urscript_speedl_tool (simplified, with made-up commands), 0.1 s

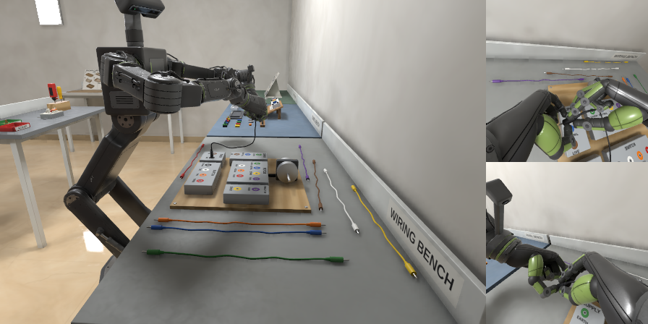R 44 216 1188, -6 70 71, 98 -9 17, 2, tips 14 36 125, 25 53 126, 7 54 126, -10 41 57, -22 41 51. L 40 240 1200, -32 66 -68, -92 -38 7, 6, tips 17 -31 106, 18 -60 107, 6 -45 62, -10 -42 56, -22 -42 51. Base. Camera 407, 0 33 94, 100 0 0

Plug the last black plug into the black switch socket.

right: speedl(in_tool([0.000, 0.000, 0.000, 0.00, 0.00, 0.00]), a=5)
right: rq_move(255)
right: set_thumb([0.003, 0.010, -0.001])
right: set_index([0.000, 0.000, 0.000])
right: set_middle([0.000, 0.000, 0.000])
right: set_ring([0.004, 0.017, -0.007])
right: set_little([0.000, 0.000, 0.000])
left: speedl(in_tool([0.000, 0.000, 0.000, 0.00, 0.00, 0.00]), a=5)
left: rq_move(212)
left: set_thumb([0.000, 0.000, 0.000])
left: set_index([0.000, 0.000, 0.000])
left: set_middle([0.000, -0.003, 0.010])
left: set_ring([0.000, -0.002, 0.022])
left: set_little([0.000, 0.001, 0.016])
set_base([0.000, 0.000, 0.00])
